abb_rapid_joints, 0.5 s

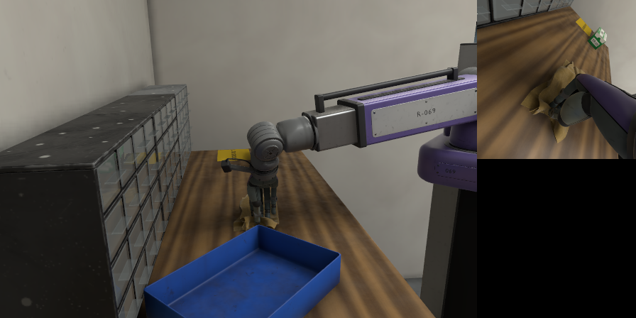R joints 36 82 71 -29 -87 102, 445 -391 25, 10 10 -99, -70 -70 -14, 0, tips 15 40 123, 21 53 121, 4 51 124, -12 48 120, -28 50 106. Torso joints 673. Camera 1093 163 423, -70 -66 -28, -68 73 -3
MoveAbsJ [36.1,82.3,71.1,-28.6,-87.4,101.8], vmax, fine, tool0;
g_MoveTo 0.0;
Set_thumb [14.7,40.4,123.0];
Set_index [20.9,53.0,120.5];
Set_middle [3.9,50.6,123.6];
Set_ring [-12.4,47.5,119.7];
Set_little [-28.0,49.6,106.1];
Set_torso [672.9];

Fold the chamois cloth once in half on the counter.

MoveAbsJ [36.1,82.1,72.2,-28.6,-87.2,101.9], vmax, fine, tool0;
Set_thumb [15.7,34.4,121.0];
Set_index [20.9,63.0,122.5];
Set_middle [3.9,60.6,124.6];
Set_ring [-13.4,64.5,120.7];
Set_little [-29.0,65.6,108.1];
